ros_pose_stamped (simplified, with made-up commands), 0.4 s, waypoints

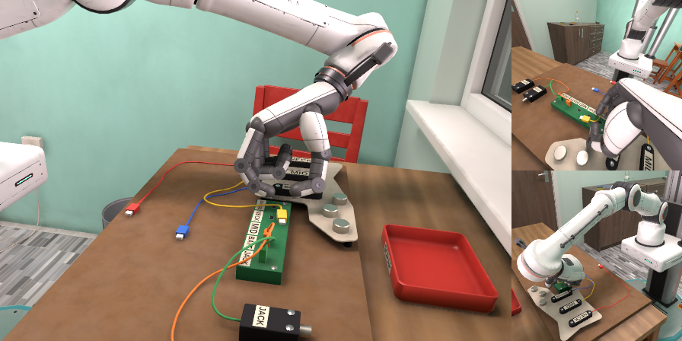R 661 51 817, 9 -45 -89, -98 -22 1, 9, tips 24 45 155, 25 88 157, 9 62 105, -14 57 94, -30 55 84. Base. Camera 691 -515 1106, -12 91 -40, 99 15 6
pose: {position: {x: 0.6610, y: 0.0511, z: 0.8171}, orientation: {x: 0.759, y: -0.607, z: 0.181, w: 0.154}}
gripper: {position: 0.0090}
thumb: {thumb_x: 0.0244, thumb_y: 0.0448, thumb_z: 0.1546}
index: {index_x: 0.0248, index_y: 0.0882, index_z: 0.1570}
middle: {middle_x: 0.0088, middle_y: 0.0620, middle_z: 0.1053}
ring: {ring_x: -0.0137, ring_y: 0.0566, ring_z: 0.0939}
little: {little_x: -0.0300, little_y: 0.0555, little_z: 0.0843}
base: {forward: 0.0000, left: 0.0000, turn_left: 0.000}

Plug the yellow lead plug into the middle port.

pose: {position: {x: 0.6630, y: 0.0262, z: 0.8017}, orientation: {x: 0.764, y: -0.600, z: 0.182, w: 0.153}}
gripper: {position: 0.0092}
thumb: {thumb_x: 0.0244, thumb_y: 0.0450, thumb_z: 0.1550}
index: {index_x: 0.0247, index_y: 0.0877, index_z: 0.1569}
middle: {middle_x: 0.0083, middle_y: 0.0621, middle_z: 0.1050}
ring: {ring_x: -0.0138, ring_y: 0.0567, ring_z: 0.0938}
little: {little_x: -0.0296, little_y: 0.0554, little_z: 0.0843}
base: {forward: 0.0002, left: 0.0000, turn_left: 0.000}
